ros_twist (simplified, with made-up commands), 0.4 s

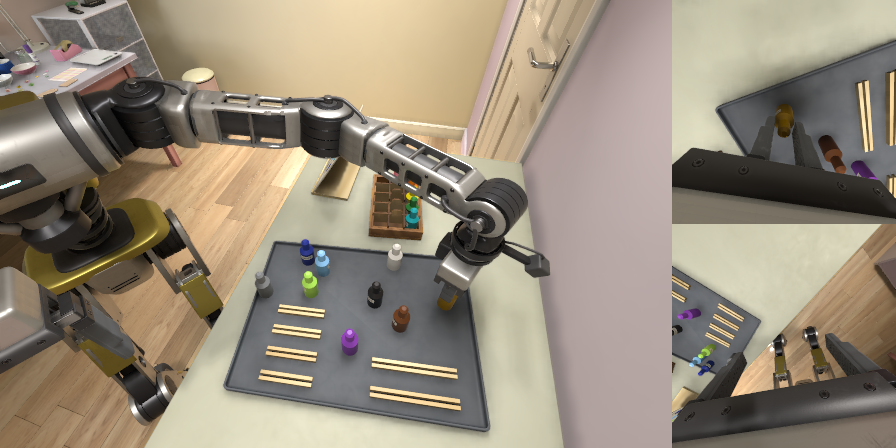R 403 16 267, 0 0 -100, 0 -100 0, 110. L 524 500 64, -1 0 -100, 18 -98 0, 26. Base. Camera 623 184 560, -54 38 -75, 62 79 -4

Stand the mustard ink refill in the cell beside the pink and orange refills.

right_twist: {linear: {x: 0.000, y: 0.000, z: 0.000}, angular: {x: 0.00, y: 0.00, z: 0.00}}
right_gripper: {position: 0.110}
left_twist: {linear: {x: 0.000, y: 0.000, z: -0.001}, angular: {x: 0.00, y: 0.00, z: 0.00}}
left_gripper: {position: 0.000}
cmd_vel: {linear: {x: 0.000, y: 0.000}, angular: {z: 0.000}}
